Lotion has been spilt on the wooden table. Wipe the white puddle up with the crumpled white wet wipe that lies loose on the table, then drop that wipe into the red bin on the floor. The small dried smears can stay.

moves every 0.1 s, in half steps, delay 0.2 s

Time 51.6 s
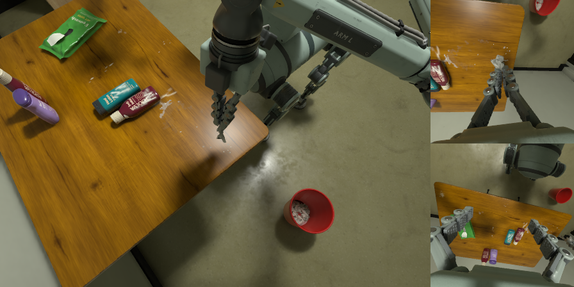C569 R459560406500600500565500424116e443529484 L498599301488598483583500444003e584567296

hold
hold
hold
hold
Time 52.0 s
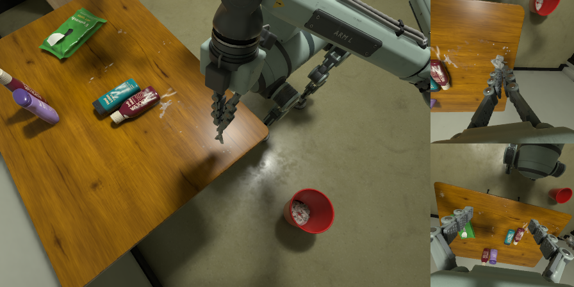C569 R459560406500600500565500424116e443529484 L498599301488598483583500444003e584567296

hold
hold
hold
hold
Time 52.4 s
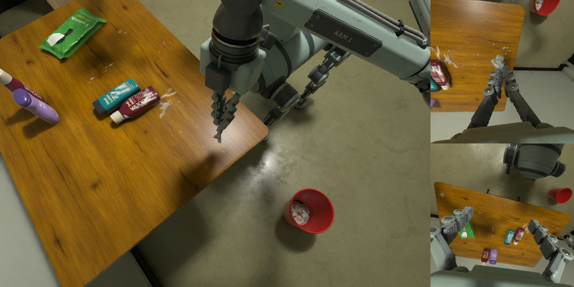C569 R459560406500600500565500424116e443529484 L498599301488598483583500444003e584567296

hold
hold
hold
hold
